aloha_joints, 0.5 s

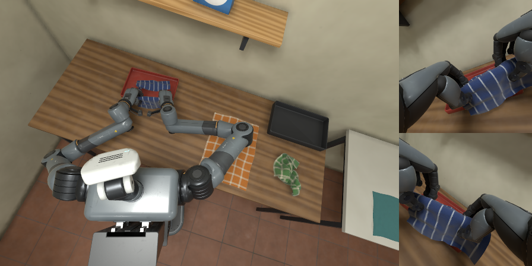R joints 62 58 -87 123 5 -64 109, 562 -30 141, 31 20 -93, 95 1 32, 15, tips 16 25 124, 24 55 125, 6 57 126, -13 40 65. L joints 19 44 -44 125 2 -65 70, 560 84 142, 30 -22 -93, -95 -1 -31, 11, tips 17 -31 123, 25 -59 124, 6 -59 124, -13 -41 61. Torso joints 705. Base. Camera 16 -136 1146, 33 -10 -94, 1 -99 11
[0.340, 0.760, -0.763, 2.179, 0.026, -1.134, 1.217, 0.12, 0.017, -0.031, 0.123, 0.025, -0.059, 0.124, 0.006, -0.059, 0.124, -0.013, -0.041, 0.061, 1.087, 1.013, -1.523, 2.150, 0.092, -1.111, 1.901, 0.16, 0.016, 0.025, 0.124, 0.024, 0.055, 0.125, 0.006, 0.057, 0.126, -0.013, 0.040, 0.065, 0.705, 0.000, 0.000, 0.000]

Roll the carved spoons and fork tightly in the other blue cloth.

[0.457, 0.709, -0.759, 1.927, 0.043, -0.948, 1.188, 0.06, 0.017, -0.035, 0.122, 0.025, -0.056, 0.124, 0.006, -0.057, 0.124, -0.013, -0.041, 0.060, 1.099, 0.896, -1.494, 1.888, 0.065, -0.996, 1.889, 0.00, 0.016, 0.030, 0.123, 0.024, 0.053, 0.124, 0.006, 0.055, 0.125, -0.013, 0.040, 0.065, 0.704, 0.000, 0.000, 0.000]
